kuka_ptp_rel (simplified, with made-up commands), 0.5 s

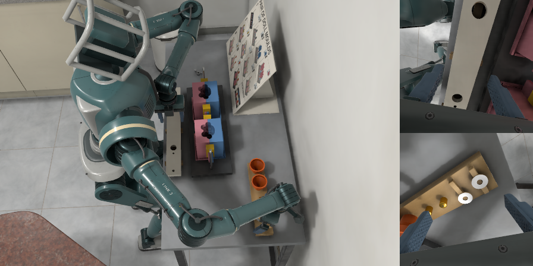R joints 76 69 -89 82 -80 91 -136, 413 -430 63, -26 17 -95, -53 -85 -1, 110. L joints 93 12 -104 137 -98 79 24, 201 24 97, 0 0 -100, 98 -21 0, 68. Torso joints 360. Base. Camera 149 -899 1378, 9 54 -84, 97 -24 -5

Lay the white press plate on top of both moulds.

R: PTP_REL {A1 0.00, A2 -0.03, A3 0.00, A4 -0.05, A5 0.00, A6 0.02, A7 -0.01}
L: PTP_REL {A1 -1.06, A2 -0.25, A3 -1.55, A4 -0.46, A5 -1.94, A6 -0.51, A7 0.12}
